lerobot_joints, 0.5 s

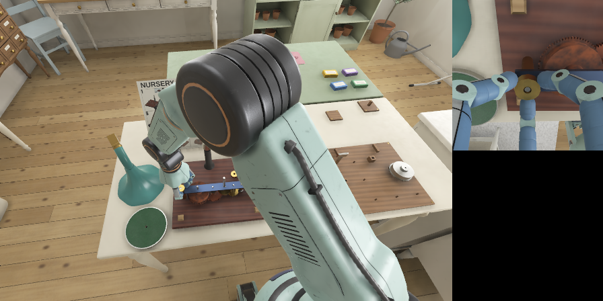R joints -38 39 103 -7 33 165, 386 310 91, 0 0 -100, -53 -85 0, 25, tips 0 -21 147, 18 10 147, -17 10 146. Torso joints 304. Base. Head -8 54. Camera 43 200 759, 58 -8 -81, -14 -99 0
{"j1.pos": -37.7, "j2.pos": 38.8, "j3.pos": 103.3, "j4.pos": -6.6, "j5.pos": 33.4, "j6.pos": 165.4, "grip.pos": 17, "thumb_x.pos": 0.0, "thumb_y.pos": -20.5, "thumb_z.pos": 146.8, "index_x.pos": 17.8, "index_y.pos": 10.2, "index_z.pos": 146.9, "middle_x.pos": -17.3, "middle_y.pos": 10.1, "middle_z.pos": 146.0, "t1.pos": 304.0, "forward.pos": 0.0, "left.pos": 0.0, "turn_left.pos": 0.0, "pan.pos": -8.1, "tilt.pos": 54.0}

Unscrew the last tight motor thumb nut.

{"j1.pos": -37.9, "j2.pos": 38.7, "j3.pos": 103.3, "j4.pos": -7.2, "j5.pos": 33.6, "j6.pos": 113.9, "grip.pos": 5, "thumb_x.pos": 0.0, "thumb_y.pos": -7.4, "thumb_z.pos": 139.9, "index_x.pos": 1.7, "index_y.pos": 0.1, "index_z.pos": 137.4, "middle_x.pos": -3.2, "middle_y.pos": 2.0, "middle_z.pos": 138.2, "t1.pos": 304.0, "forward.pos": 0.0, "left.pos": 0.0, "turn_left.pos": 0.0, "pan.pos": -8.3, "tilt.pos": 54.0}
